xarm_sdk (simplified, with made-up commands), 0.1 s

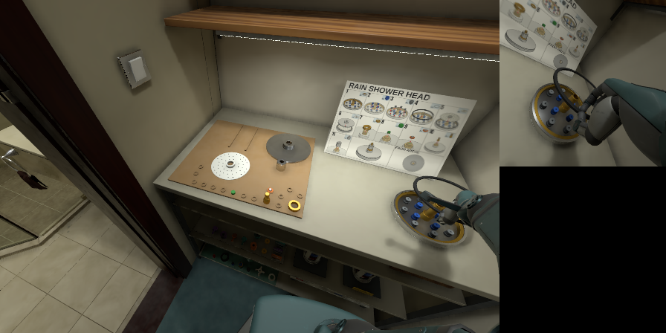R 408 -249 112, 16 -8 -98, 75 -64 18, 0, tips 18 38 105, 19 53 108, 7 45 63. Base. Camera 18 193 581, 68 17 -71, 24 -97 0
arm.set_servo_cartesian([407.6, -248.8, 112.0, 169.7, -2.4, 50.0])
arm.set_gripper_position(0)
arm.move_thumb(18.3, 37.8, 105.1)
arm.move_index(19.1, 53.1, 107.6)
arm.move_middle(6.7, 44.8, 63.0)
base.move(0.0, 0.0, 0.0)

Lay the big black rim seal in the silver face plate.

arm.set_servo_cartesian([409.6, -244.7, 86.2, 166.1, -4.0, 49.2])
arm.move_thumb(21.5, 50.1, 99.9)
arm.move_index(22.5, 38.3, 95.7)
